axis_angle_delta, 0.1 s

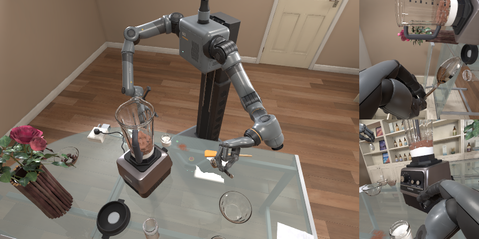R 456 98 146, -38 68 -63, 74 63 23, 87, tips 17 -5 124, 28 98 125, 6 98 125, -17 98 121. L 456 683 397, 66 44 -61, -70 65 -29, 0, tips 17 -40 122, 24 -53 124, 6 -53 123, -14 -43 57. Camera 805 926 1035, -39 -59 -71, -84 54 1

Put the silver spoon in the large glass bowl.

right position: 0.0 0.0 -0.1; rotation: 0.41 0.49 0.77 0.1; gripper: 8.6; thumb: 0.0 0.0 0.0; index: 0.0 0.0 0.0; middle: 0.0 0.0 0.0; ring: 0.0 0.0 0.0
left position: -1.8 2.3 -4.6; rotation: -0.09 0.67 0.73 6.8; thumb: 0.5 -3.3 -1.8; index: -0.2 2.4 -1.4; middle: 0.0 1.3 -0.7; ring: 0.0 0.0 0.0
